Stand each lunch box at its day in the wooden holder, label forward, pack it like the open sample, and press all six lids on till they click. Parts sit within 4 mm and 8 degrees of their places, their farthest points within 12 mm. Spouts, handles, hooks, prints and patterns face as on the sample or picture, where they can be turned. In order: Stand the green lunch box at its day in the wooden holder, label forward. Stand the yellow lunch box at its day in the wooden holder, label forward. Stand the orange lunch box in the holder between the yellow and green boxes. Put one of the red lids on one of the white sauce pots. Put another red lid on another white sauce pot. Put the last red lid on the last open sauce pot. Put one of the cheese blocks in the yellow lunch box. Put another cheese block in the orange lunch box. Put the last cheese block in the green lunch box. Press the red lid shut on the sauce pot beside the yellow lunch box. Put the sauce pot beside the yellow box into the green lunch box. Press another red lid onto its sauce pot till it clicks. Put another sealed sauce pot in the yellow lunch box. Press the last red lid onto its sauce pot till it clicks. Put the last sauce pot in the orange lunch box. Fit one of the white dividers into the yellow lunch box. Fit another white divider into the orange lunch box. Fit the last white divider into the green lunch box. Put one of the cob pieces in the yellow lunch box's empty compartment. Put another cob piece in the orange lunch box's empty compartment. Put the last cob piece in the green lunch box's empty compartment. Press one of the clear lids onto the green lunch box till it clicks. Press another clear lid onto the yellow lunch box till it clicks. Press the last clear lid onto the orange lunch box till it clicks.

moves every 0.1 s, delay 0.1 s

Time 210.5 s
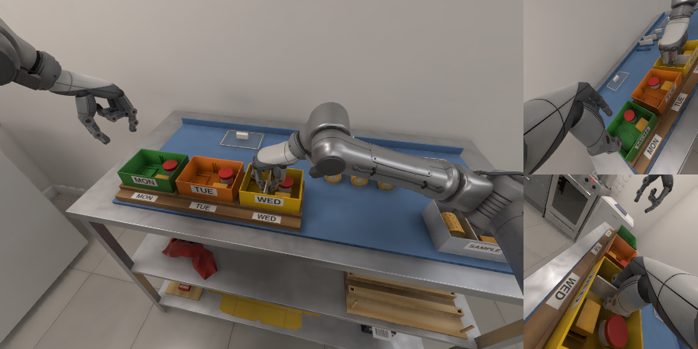C542 R503606356496599509403494525000t517542635i527556636m507559635r488547560e609577314 L418568362501600500442501419028t514480634i516418635m507453580r489456571e354522268 E500542

Ri500501500
Rt500499500i500501500m500501500
Ri500501500m500502500
Rt499496500i500505500m500505500
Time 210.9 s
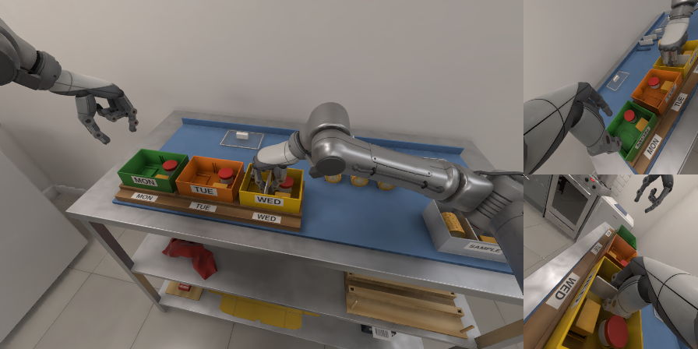C542 R503606356496599509403494525002t517540635i527558636m507560635r488547560e609577314 L418568362501600500442501419028t514480634i516418635m507453580r489456571e354522268 E500542

Rt499494500i499509500m500507500r500498505
Rt499496500i499507499m500504500r500499505
Rr501499506
Rr501499505
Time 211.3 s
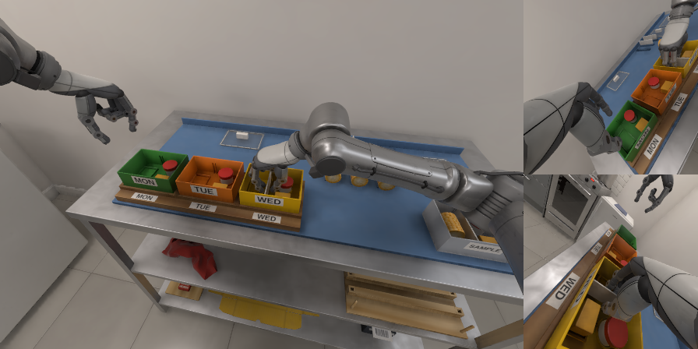C542 R503606356496599509403494525014t516535635i526566636m507566635r488546565e609577314 L418568362501600500442501419028t514480634i516418635m507453580r489456571e354522268 E500542

Rr500499505
Rr500498504
hold
hold
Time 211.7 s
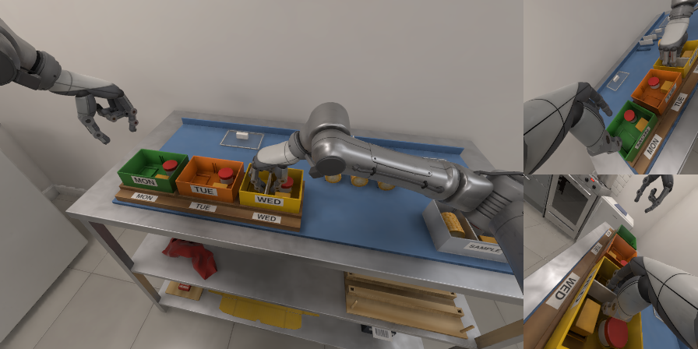C542 R503606356496599509403494525015t516535635i526566635m507566635r489544571e609577314 L418568362501600500442501419028t514480634i516418635m507453580r489456571e354522268 E500542

R501492499
R501483499
R501471499
R503465501t500499500i500501500m500502500
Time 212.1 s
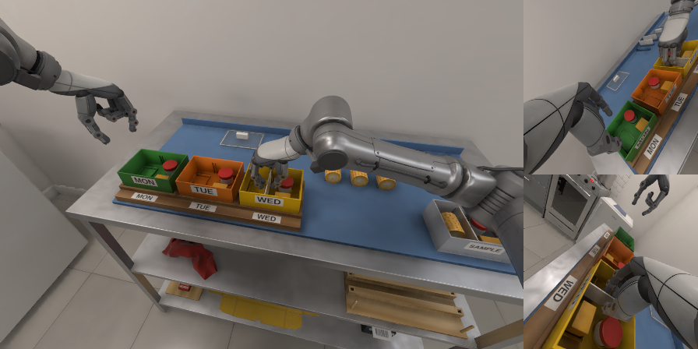C542 R504601356496599509403494525015t516535635i526566635m507566635r489543571e609575315 L418568362501600500442501419028t514480634i516418635m507453580r489456571e353522268 E500542

R514472511t500497500i500502500m500503500
R528484522499499500500
R537494530498499501500
R540500533
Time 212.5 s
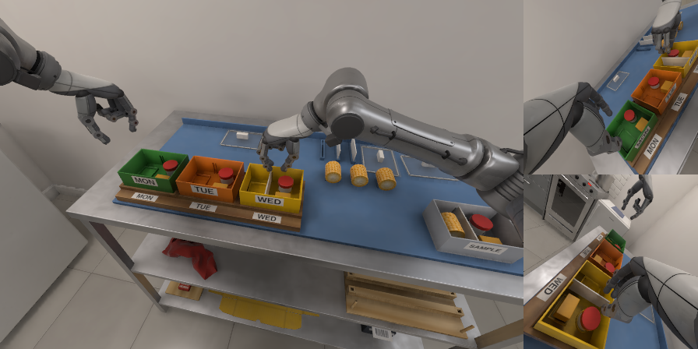C542 R511591363496600509403494524019t516533635i526568635m507569635r489543571e612567315 L418568362501600500442501419028t514480634i516418635m507453580r489456571e354522268 E500542

R540502534499499500500
R540502534499499500500
R539502533499499500500
R540503533499500500500
